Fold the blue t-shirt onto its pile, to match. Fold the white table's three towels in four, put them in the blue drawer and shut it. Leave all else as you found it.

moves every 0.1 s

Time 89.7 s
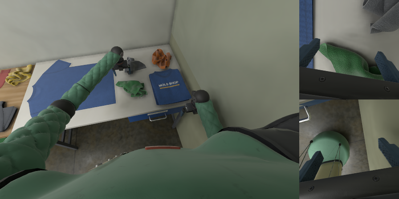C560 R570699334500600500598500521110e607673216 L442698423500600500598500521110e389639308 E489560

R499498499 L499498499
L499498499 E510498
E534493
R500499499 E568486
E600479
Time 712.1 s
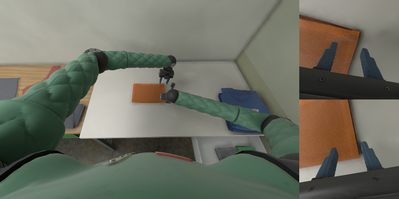C559 R529703375489586550599512501046e646636291 L528703412487599492599513500047e434598357 E500558

hold
R498498500 L498498500
hold
hold
hold
R499503499 L499502498
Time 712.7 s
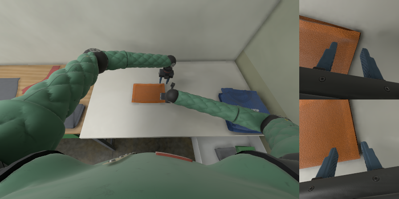C559 R529703376489586550599512501046e646636291 L528703412487599492599513500047e434598357 E500558

R498508499500500500497 L499507498500499500497
R498513499 L499513498500499499500
R498515499 L499516498e513512495
R498514499 L498515498e514510496
R498510499 L499510499
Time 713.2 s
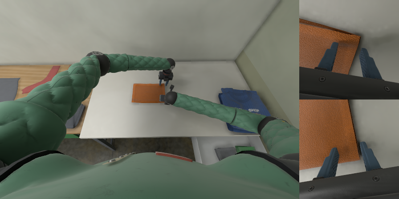C559 R528710376489586550599512501043e643639290 L528710412488599491599512501044e436602356 E500558

R498504499 L499504498
hold
L498498499
hold
hold
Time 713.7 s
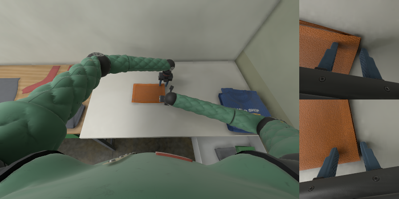C559 R528711376489586550599512501043e643640290 L528712412488599491599512501044e436603355 E500558

hold
L499499499
R499500500 L499500499
L499501499
R499501500 L499501499
L499501498
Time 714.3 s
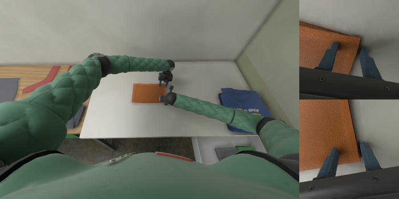C559 R528712376489586550599512501043e643640290 L527713412488599491599512501044e436603355 E500558

R499500500 L499501498
R499500500 L499501498
R499501500 L499501499
R498500500500501500493 L498501499500500500494
R497499499 L497500499
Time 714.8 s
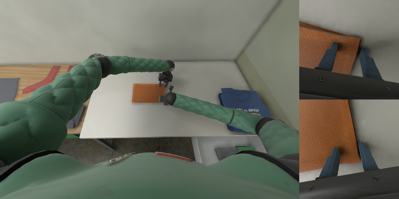C559 R527712377489586550599512500036e642640290 L527714412488599491599512501044e437604355 E500558

R496499499500500500493 L496500498500500500488
R496499499 L495500498
R496500500500500499490 L496500499500500499490
R497500500500500499490 L496500499500500499490
R497500499500500500497 L496500499500500500495
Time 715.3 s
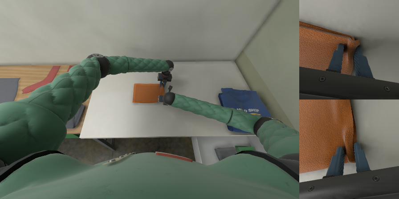C559 R526713377489586550599512501018e641641291 L526714412488599491599512501018e435604355 E500558

R497500499 L496501499
R497500499500500500491 L496501499500500500492
R497500500499500499491 L495500499
R497501499499500499496 L495501499
R496501499 L496501499500500500495
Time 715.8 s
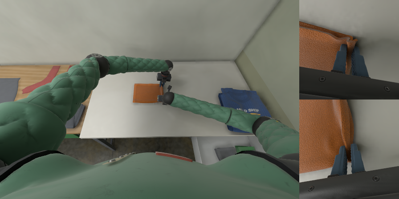C559 R525712377489586550599512500009e640642292 L524713412488599491599512501010e434604355 E500558

R496501499500500500495 L496501498500500500494
R496501499500500500495 L496501498500500499495
L496501498
hold
L498501498
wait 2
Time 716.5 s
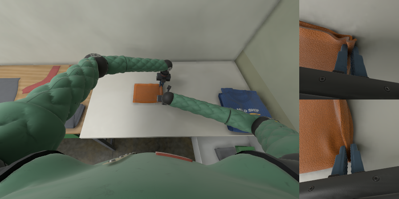C559 R524712377489586550599512500008e639642292 L524713412489599491599512502008e433604355 E500558

hold
R496496499500500499500 L496496498
R494490498 L493490498
R489483498500500498500 L489482499500501499500
R486479498500500497500 L487477499500501498500
R483476499500499497500 L485474499500501497500
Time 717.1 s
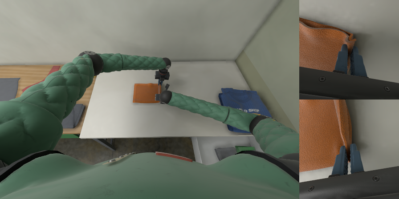C559 R520706377491586550599510500007e637643294 L520707412490599491599511501008e426600356 E500558

R483477498500499497500 L483476498500500497500
R482478497500500496500e484500519 L482477498500500496500e479491501
R481479498500500494500e480500522 L481478498499500495500e477491500
R480480499500500494500e477501521 L479480499499500494500
R478482498500500494500e475503519 L479482499500500494500
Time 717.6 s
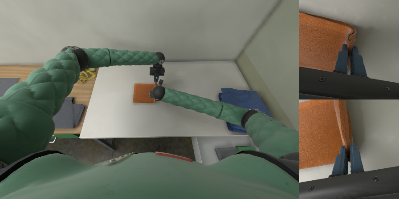C559 R511696376497587550600503501007e629643302 L511696411497600491600503501008e410594355 E500558

R477483498500500494500e474503520 L478483499500500494500
R475485497500500494500e471504521 L476485498500500494500
R474491497500500493500e469504520 L475490498500500493500
R474496497500500492500 L475495498500500492500
R475502497500500490500 L475501499500500491500
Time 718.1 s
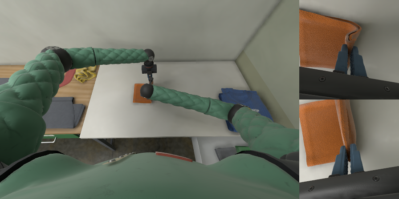C559 R499690375507586550600491501007e615645311 L499690410509599491600491500007e394592351 E500558

R476507497500500490500 L475507499500500490500
R476510497500500490500 L476511498500500490500
R477512498500500490500 L477512498500500491500
R478513497500500490500e464502514 L479512499500500491500
R479513497500500490500 L479513499500500490500
